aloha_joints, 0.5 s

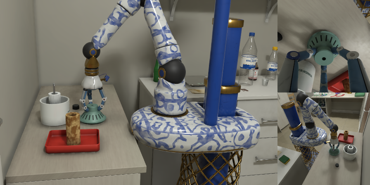R joints 67 25 53 129 -32 40 -91, 380 -123 841, 0 -1 -100, -18 98 -1, 45, tips 0 -29 146, 26 15 146, -27 16 146. Torso joints 465. Camera 434 1185 1310, -19 -94 -29, -98 19 3
[1.168, 0.430, 0.922, 2.258, -0.560, 0.693, -1.592, 0.31, 0.000, -0.029, 0.146, 0.026, 0.015, 0.146, -0.027, 0.016, 0.146, 0.465]

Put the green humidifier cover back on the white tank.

[1.352, 0.260, 1.113, 2.150, -0.310, 0.897, -1.805, 0.21, 0.000, -0.014, 0.140, 0.006, 0.003, 0.137, -0.008, 0.005, 0.138, 0.465]
